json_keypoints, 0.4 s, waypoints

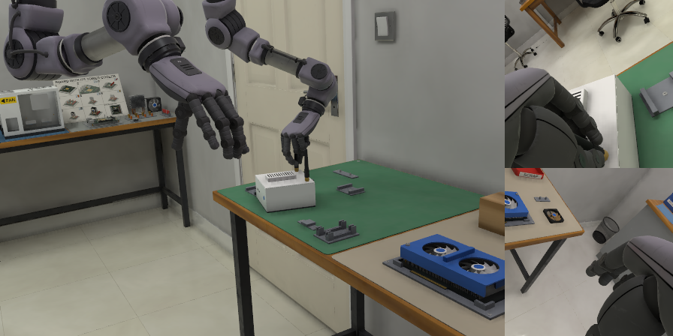R 400 -300 303, 0 0 -100, 100 0 0, 96, tips 15 -12 123, 26 105 124, 5 106 125, -16 106 122, -40 102 103. L 206 344 101, 1 0 -100, 37 93 0, 4, tips 14 -37 124, 21 -55 124, 5 -56 125, -12 -43 55, -28 -40 51. Base. Camera 885 -922 475, -53 81 -26, 85 53 -7
{"right": {"points": [400.2, -299.5, 422.9, 342.3, -299.5, 302.8, 458.3, -299.5, 303.0], "thumb": [15.0, -12.1, 123.1], "index": [25.9, 105.4, 124.4], "middle": [5.0, 106.3, 125.3], "ring": [-16.1, 106.2, 121.7], "little": [-39.7, 102.0, 103.2]}, "left": {"points": [203.8, 344.2, 221.0, 210.0, 355.1, 101.1, 201.2, 332.9, 101.0], "thumb": [14.1, -36.7, 124.0], "index": [21.2, -55.2, 124.5], "middle": [5.0, -56.0, 125.2], "ring": [-11.8, -43.2, 55.3], "little": [-27.7, -40.2, 51.0]}, "base": [0.0, 0.0, 0.000]}

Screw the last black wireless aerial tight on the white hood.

{"right": {"points": [400.0, -300.0, 422.9, 342.1, -300.0, 302.9, 458.1, -299.9, 303.0], "thumb": [15.0, -12.0, 123.1]}, "left": {"points": [206.1, 344.2, 221.9, 215.4, 349.2, 102.0, 197.1, 341.1, 101.9], "thumb": [14.1, -35.8, 124.0], "index": [21.2, -54.2, 124.5], "middle": [5.0, -55.1, 125.2], "ring": [-11.7, -43.2, 55.2], "little": [-27.6, -40.3, 51.0]}}
